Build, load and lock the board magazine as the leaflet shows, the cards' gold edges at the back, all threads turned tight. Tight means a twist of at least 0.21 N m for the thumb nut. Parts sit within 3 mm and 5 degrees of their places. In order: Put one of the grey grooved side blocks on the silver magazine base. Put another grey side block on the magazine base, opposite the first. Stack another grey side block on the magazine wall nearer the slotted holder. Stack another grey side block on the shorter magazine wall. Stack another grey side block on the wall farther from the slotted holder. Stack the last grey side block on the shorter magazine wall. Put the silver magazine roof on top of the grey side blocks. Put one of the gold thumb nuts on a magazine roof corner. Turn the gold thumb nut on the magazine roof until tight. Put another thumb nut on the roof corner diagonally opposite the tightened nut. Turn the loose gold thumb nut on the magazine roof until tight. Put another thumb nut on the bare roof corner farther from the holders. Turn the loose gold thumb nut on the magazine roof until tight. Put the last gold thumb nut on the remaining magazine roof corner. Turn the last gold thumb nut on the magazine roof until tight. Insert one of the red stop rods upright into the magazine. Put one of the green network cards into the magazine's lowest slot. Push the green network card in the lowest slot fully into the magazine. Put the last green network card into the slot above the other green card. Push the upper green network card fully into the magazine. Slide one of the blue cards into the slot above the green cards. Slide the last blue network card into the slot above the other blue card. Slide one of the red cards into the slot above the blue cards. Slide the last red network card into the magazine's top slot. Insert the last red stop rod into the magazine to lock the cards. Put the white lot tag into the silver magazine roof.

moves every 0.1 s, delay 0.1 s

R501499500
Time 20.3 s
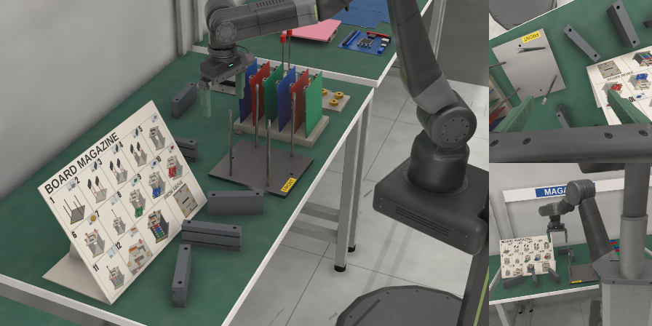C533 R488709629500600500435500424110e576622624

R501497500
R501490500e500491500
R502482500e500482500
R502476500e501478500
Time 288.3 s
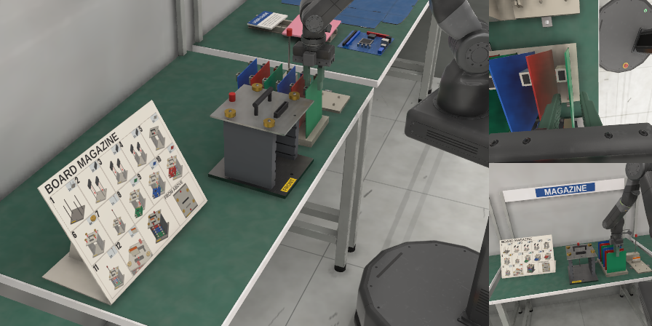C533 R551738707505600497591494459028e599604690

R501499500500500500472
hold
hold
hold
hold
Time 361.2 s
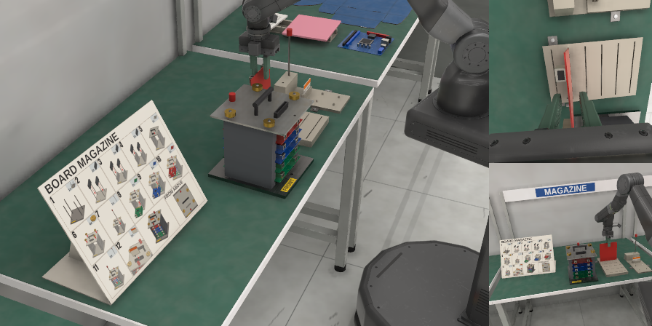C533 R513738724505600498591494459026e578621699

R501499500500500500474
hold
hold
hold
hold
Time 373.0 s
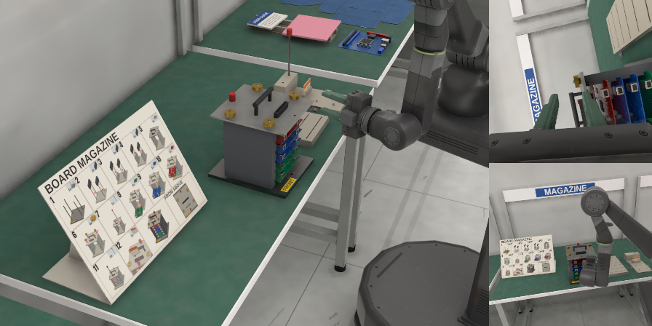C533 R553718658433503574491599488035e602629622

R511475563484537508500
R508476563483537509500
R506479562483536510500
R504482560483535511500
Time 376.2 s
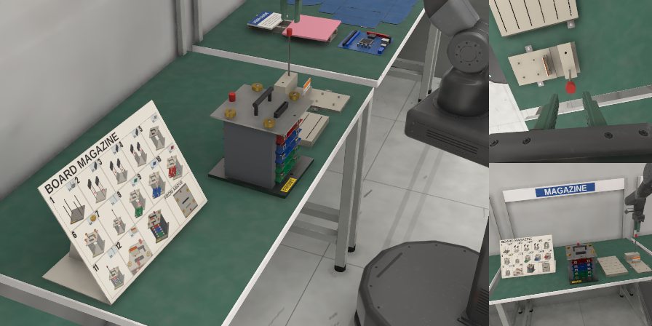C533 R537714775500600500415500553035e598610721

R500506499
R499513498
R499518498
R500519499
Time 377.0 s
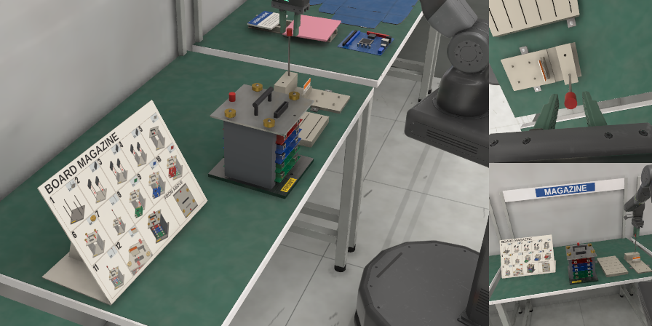C533 R537725775500600500415500553035e594614723

hold
R501499500500500500465
hold
hold
hold
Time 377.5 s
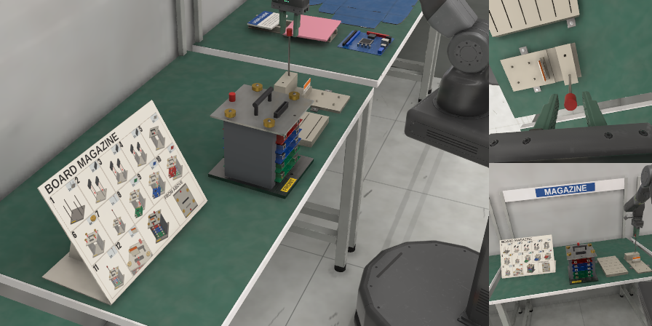C533 R537725775500600500415500553032e594614723

hold
hold
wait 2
R501489500
R501476500
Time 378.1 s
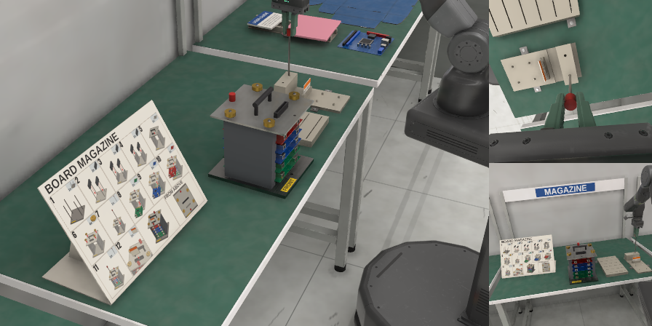C533 R537725775500600500415501553017e594614723

R501461499
R501451497500498501500
R501445489500492501500
R502445479500485500500
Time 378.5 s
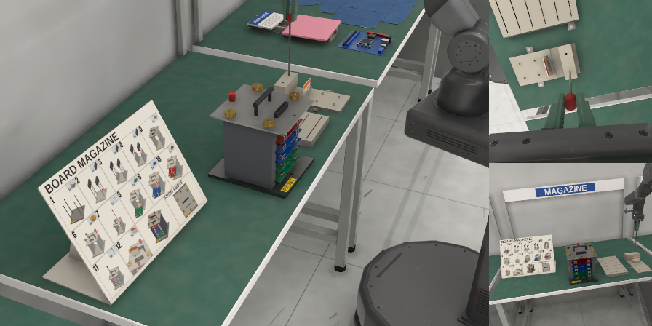C533 R537710774500600500414500552017e599609720

R503449466500476500500
R504457454500467500500
R504465445500461499500
R504471441500457499500
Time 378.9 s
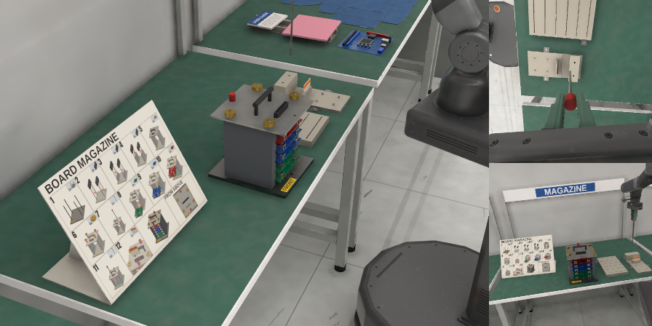C533 R538688760499600500402499518017e610600709

R504475439500455500500
R504476437499454500500
R504477437499454500500
R504477437499454500500
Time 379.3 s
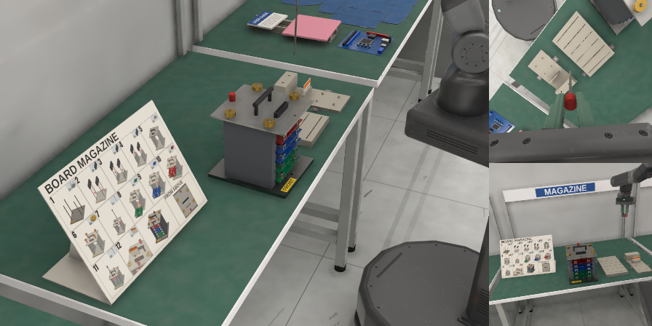C533 R539676733500600501412500452017e621593696

R504477437500454500500
R504477437500455500500
R504478436499455500500
R503481436499456500500
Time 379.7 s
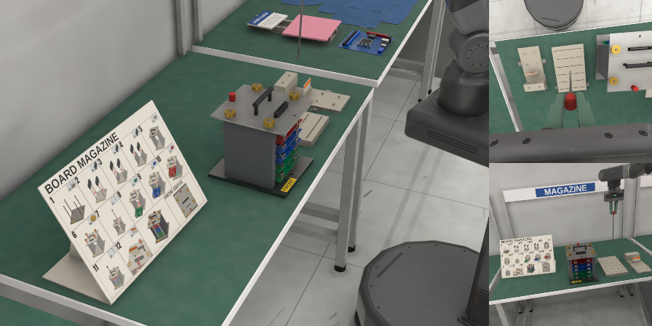C533 R541666705500600501464501407017e631590688

R501488436500460500500
R498496437500466500500
R496507442499474499500
R494515449499483499500
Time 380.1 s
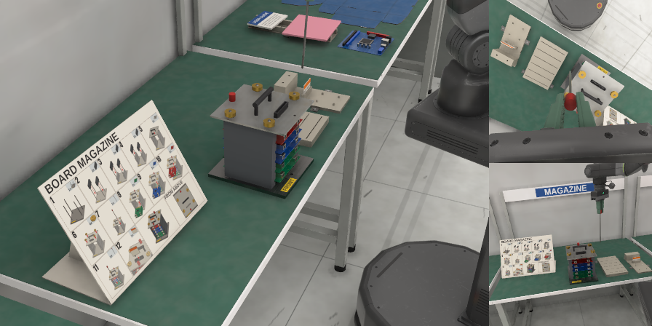C533 R541660677499600501524501403017e633590683

R494516463499491500500
R496513478
R499507491
R500502498500500500500
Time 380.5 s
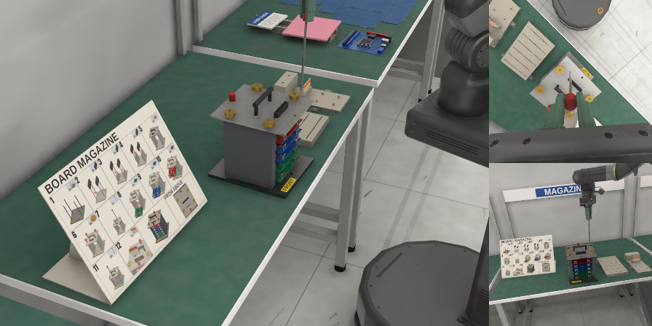C533 R539666660500600500541500409017e628592678

hold
hold
hold
hold
hold
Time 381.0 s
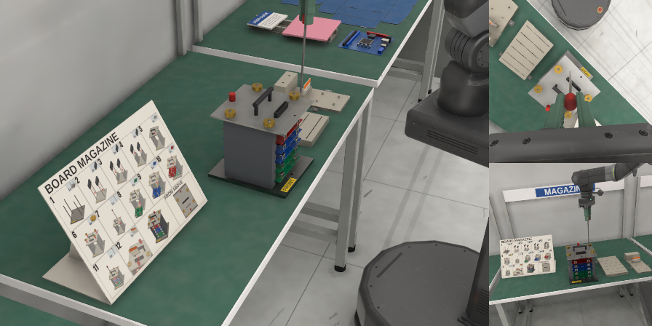C533 R539667659500600500541500409017e628592677

R501499502
hold
R501499502
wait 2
R499504493
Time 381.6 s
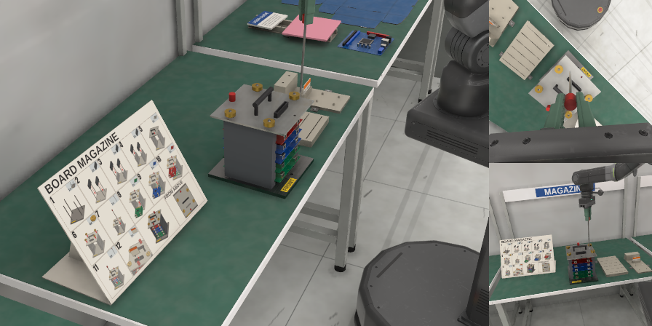C533 R539667660500600500541500409017e628592677

R496509484
R493512477
R492513475
R495514481
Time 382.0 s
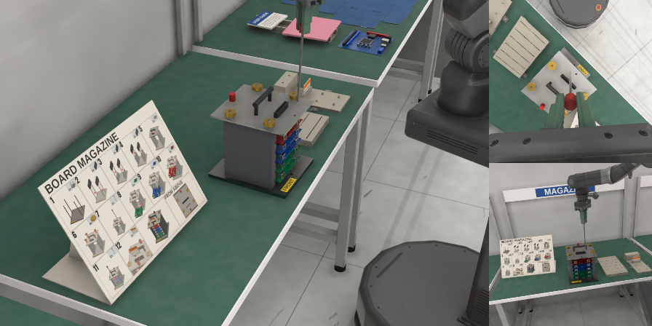C533 R536671652500600500541500409017e625593675

R498513489
R500512496
R500511500
R500506501
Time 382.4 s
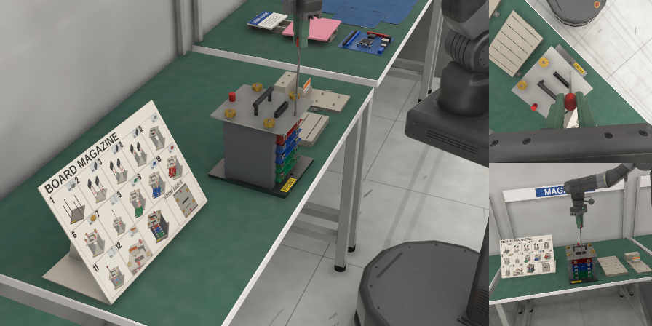C533 R535677647500600500541500409017e621595671

hold
hold
R500509501
R498520501499500498500
R497531501
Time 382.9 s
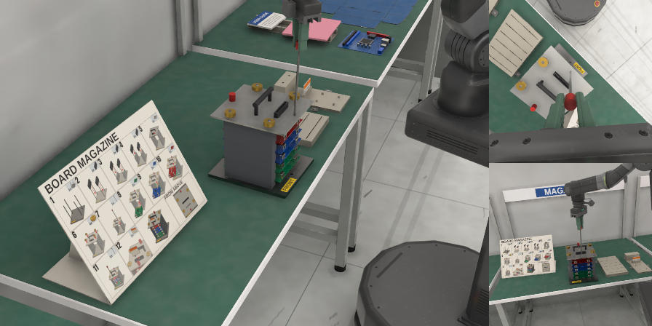C533 R534680647500600500541500409017e620595671

R498540501499500498500
R500548501
R500552501
R501550500
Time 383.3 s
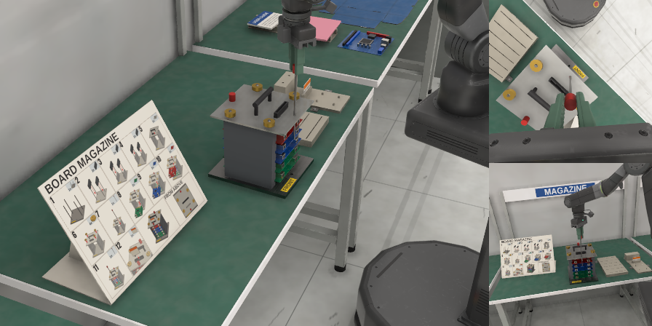C533 R533698647504600499541498409017e612599668

R502545500500500501500
R502534500501500501500
R502524501501500501500
R502516501
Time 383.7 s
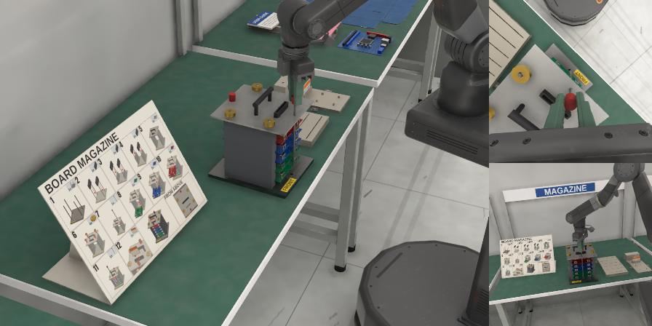C533 R533718647503600500541498409017e604604664

R502512501500500501500
R501509500
R501507500
R501504501
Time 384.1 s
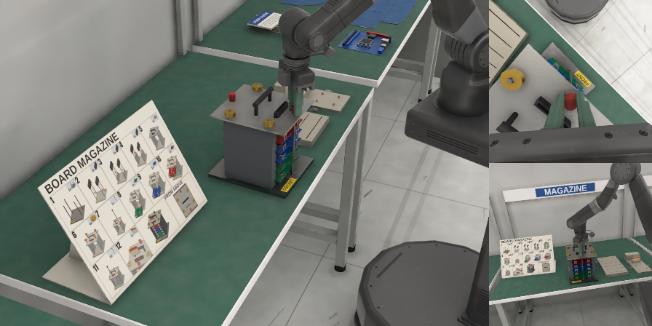C533 R533724647502600500541499409017e602605663

R501501501
hold
hold
R501499500500500500511
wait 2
R501500501
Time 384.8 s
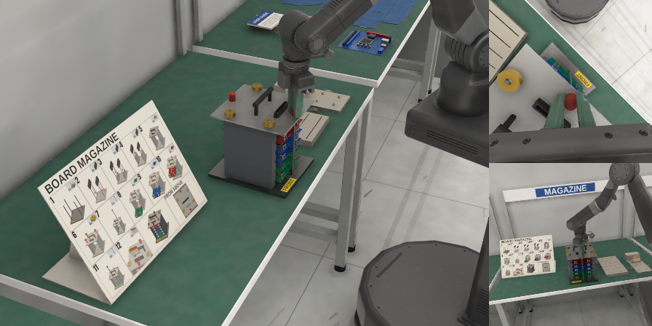C533 R533725647502600500541499409017e601606662

hold
hold
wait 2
R501490501
R501480501
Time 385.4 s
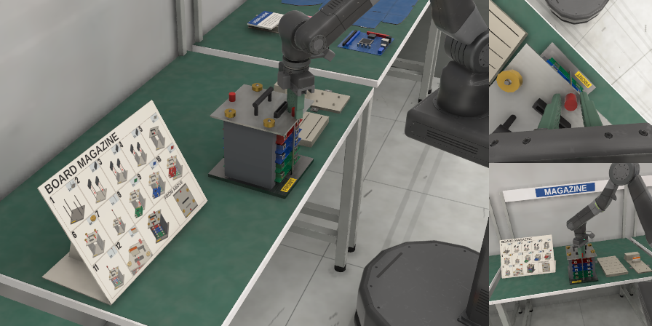C533 R533725647502600500541499409028e601606662

R502476505500499500500
R503478512500498500500
R505484527500495500500
R507489541500493500500
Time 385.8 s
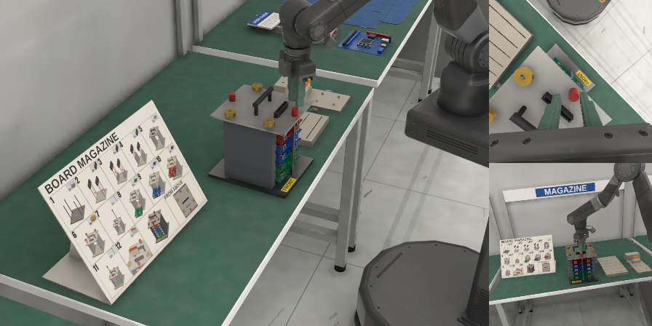C533 R534716650502600500542499409028e606602665

R509495552500491501500
R511500559500489501500
R511504562500489500500
R511507562500489500500
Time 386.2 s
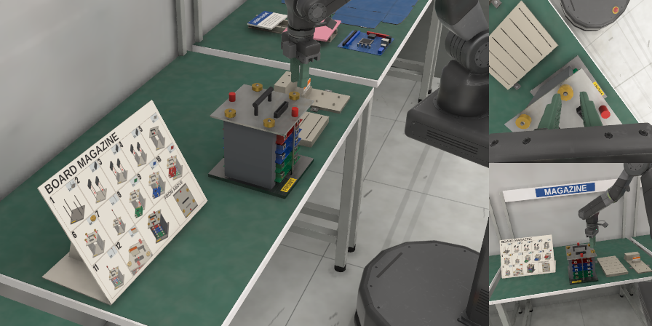C533 R538714671501600500554499416028e610598675

R511511561500489500500
R511514560500489501500
R510518559501489501500
R510521559501489500500
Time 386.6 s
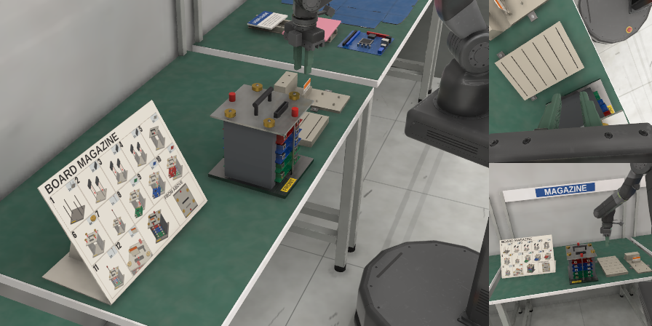C533 R542719698501600499568499426028e609598686

R510524557501490500500
R510527556500490501500
R510530555500490501500
R509531554501490500500
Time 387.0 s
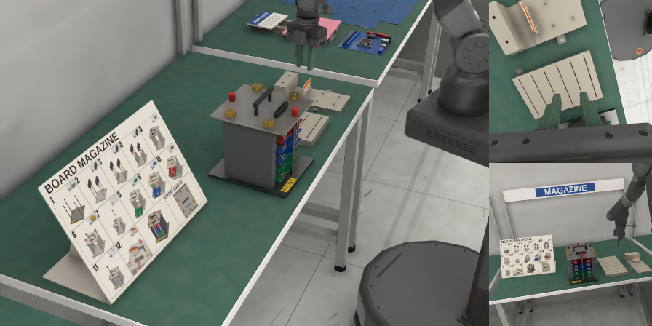C533 R546729723500600499579499438028e602602698

R509532553501490500500
R509533551501490501500
R508531547501491501500
R507527540501493500500
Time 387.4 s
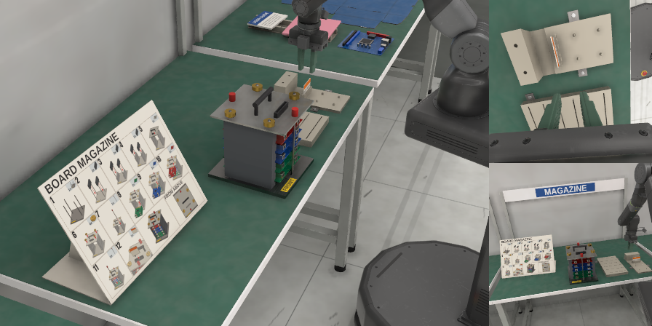C533 R550744747500600499587500451028e593611713

R505520528501495500500
R503514517501496500500
R502507508
hold
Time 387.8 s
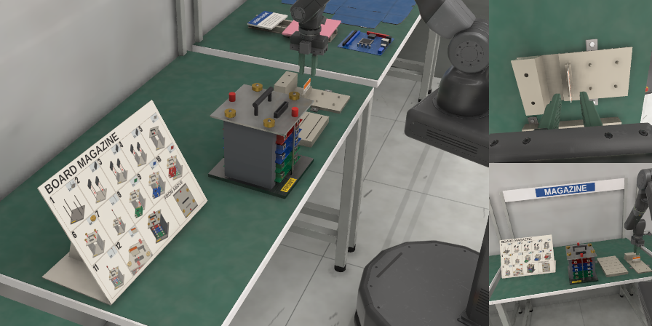C533 R552754760500600499591500459028e588618723

hold
R501499499
hold
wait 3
R501499498
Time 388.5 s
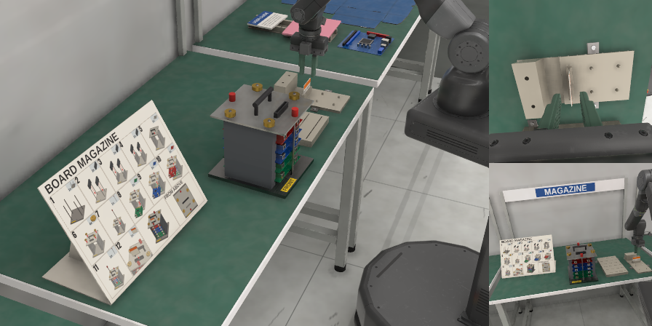C533 R552754761500600500591500459028e588619724

hold
hold
hold
R501506501
R501512502
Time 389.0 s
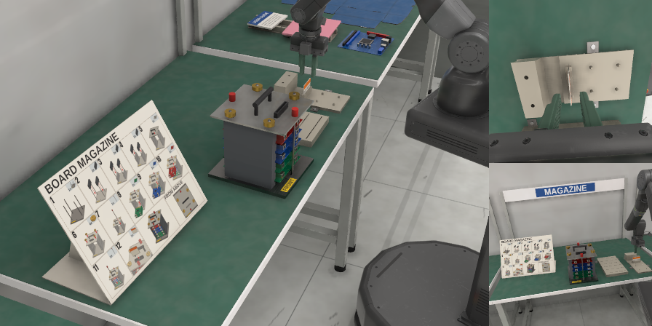C533 R552754761500600500591500459028e588619723

R501517502
R500519500
R501517499
R501513499
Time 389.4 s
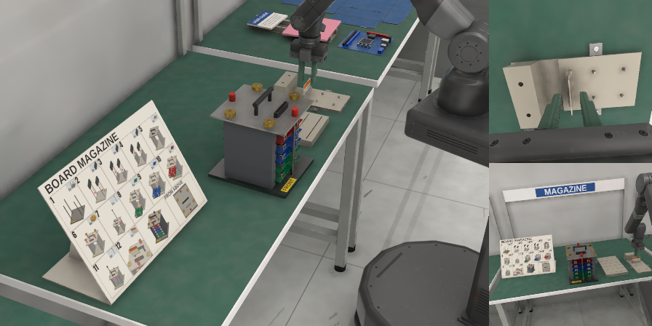C533 R552761761500600500591500459028e584623726

R501507500
hold
hold
R501499499500500501472
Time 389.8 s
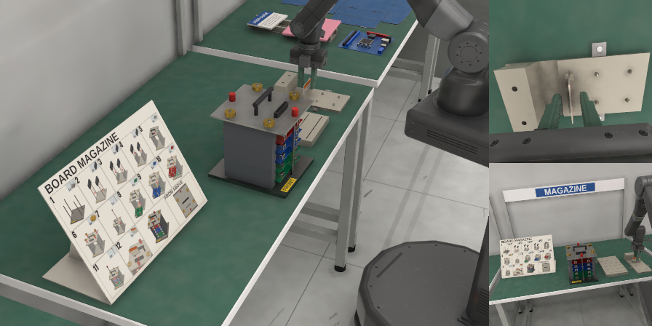C533 R552765761500600500591500459028e582626727

hold
hold
hold
hold
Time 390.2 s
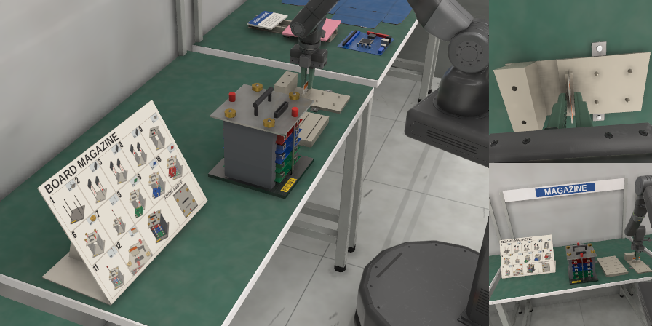C533 R552765761499600500591500459001e583626727

hold
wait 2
R501490500
R501481499
R500477494
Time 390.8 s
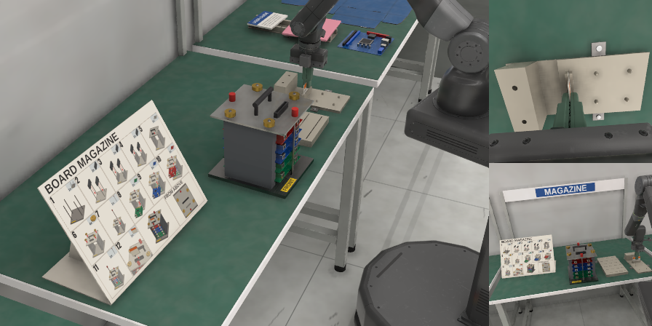C533 R552763761500600499591500459000e583625727

R498476486
R495472475
R492466464500501501500
R491461457
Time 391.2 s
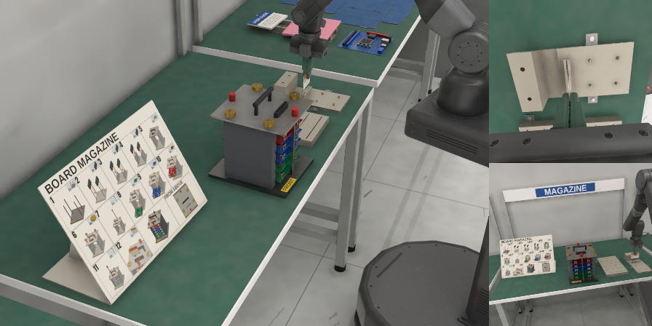C533 R550753755499600500591501459000e588617720

R491459453499501501500
R490460452
R489460451499501501500
R489462449498501502500
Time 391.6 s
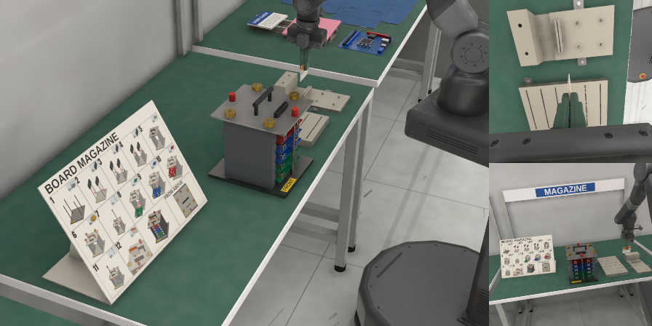C533 R546735735498600500591502458000e598605704

R489464448
R488467447498501501500
R487470445
R486474443498500501500
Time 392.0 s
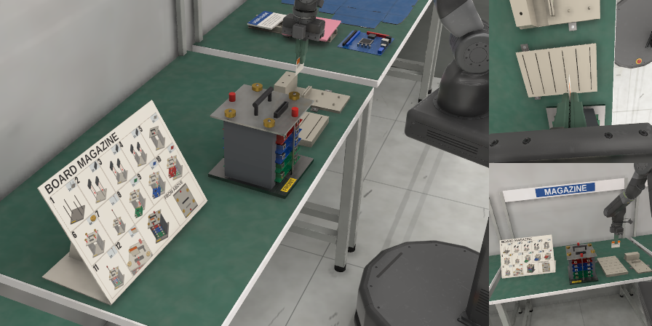C533 R540719712496600498590503456000e608598692

R486478441497500501500
R485482441497501500500
R484485440497501500500
R484489439
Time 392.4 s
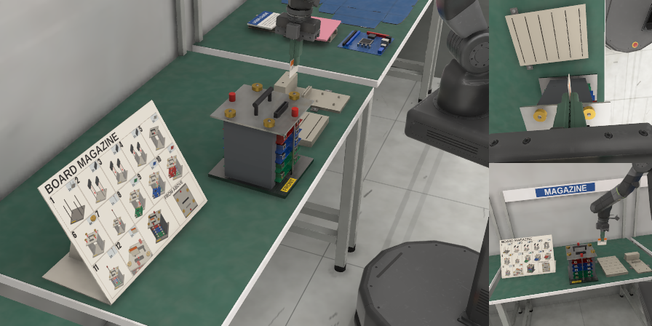C533 R534709686495600495590502456000e612597682

R485493440497500501500
R486500447497500500500
R488505457
R493511472498500500500
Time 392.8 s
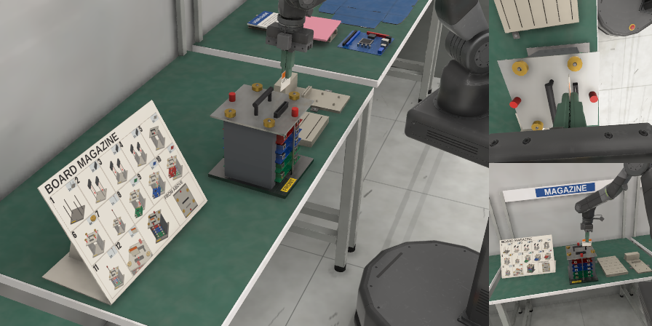C533 R527706660495600492589501455000e609599673

R497513486
R499509496
hold
R501500501
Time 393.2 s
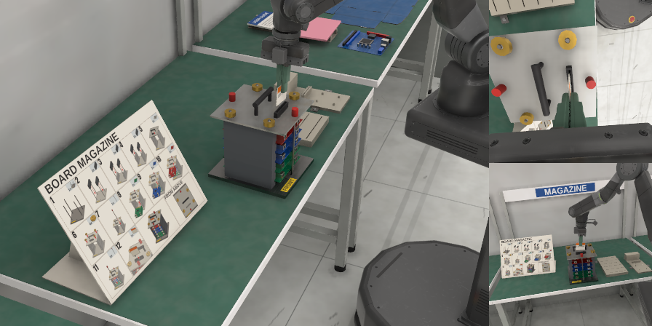C533 R525711651495599491589500455000e605602669

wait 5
R501499501
hold
hold
R502504501
R502508501
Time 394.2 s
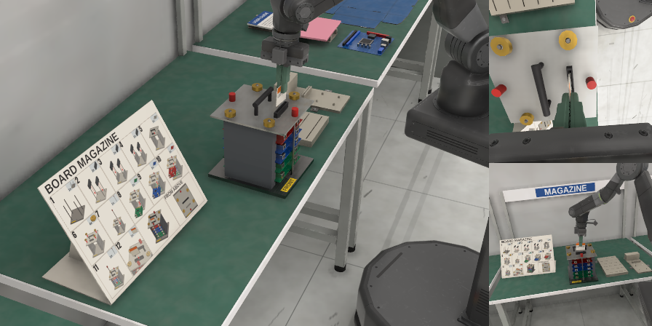C533 R525711652495599491589500455000e605602669

R501507500
R501505501
R502504502
R503503503
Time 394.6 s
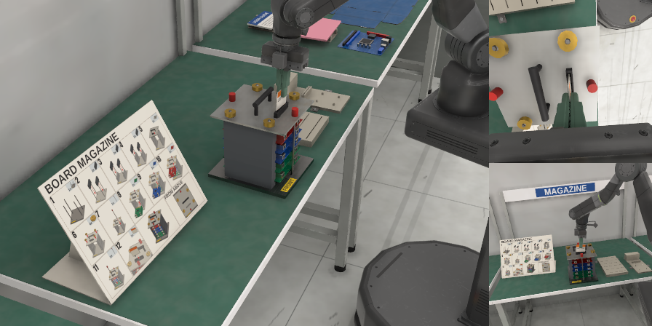C533 R525714652495599491589500455000e603603669

R502503502501500499500
R502503502502500499500
R501504500505500497500
R500504499508500496500
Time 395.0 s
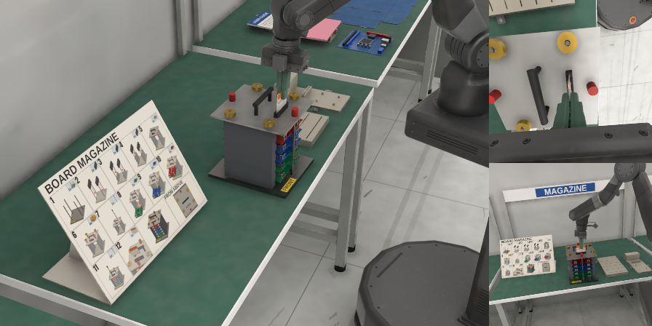C533 R525716652495600492589500455000e603603668

R500503500506501497500
hold
R501499501
hold
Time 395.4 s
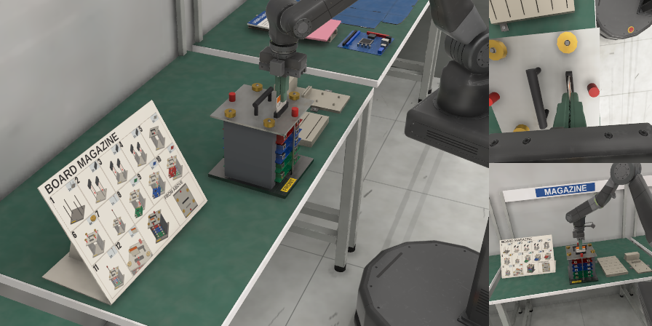C533 R525717652500600499589500455000e600606666

hold
R501501501501500500500
R501503500501500500520
R501503500
hold
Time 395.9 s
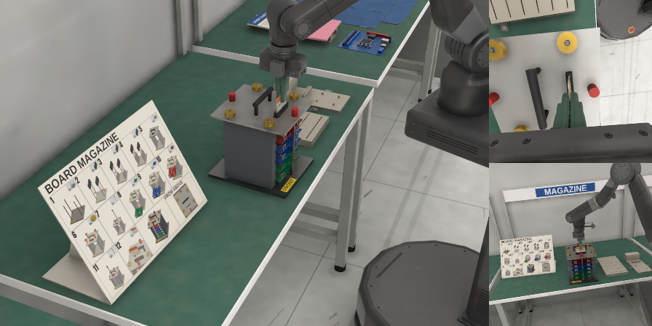C533 R525718651500600500589500455000e600606665

hold
hold
hold
hold
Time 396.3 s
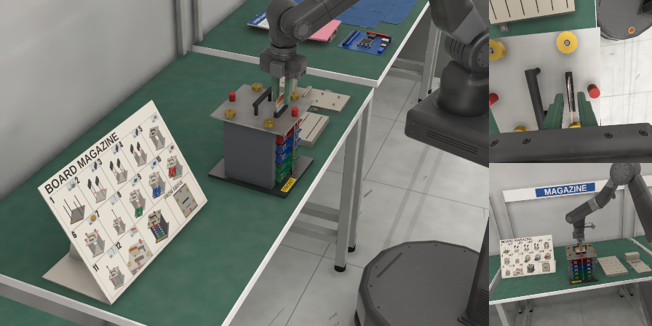C533 R525718651500600500589500455020e600606665

hold
R501490501
R502479501500500500520
R505469501
R510462502
R524462505
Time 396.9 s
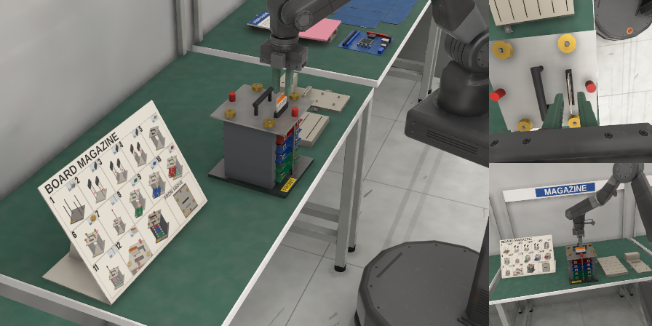C533 R525710652500600500589500455020e604603667

R536465507
R539469507
R536473507
R527479505
